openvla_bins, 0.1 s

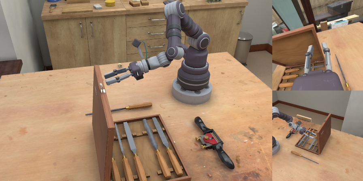R -86 -41 842, -94 33 -6, -24 -55 80, 28. Camera 648, 0 -83 -56

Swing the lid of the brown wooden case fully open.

125 128 127 128 129 128 77
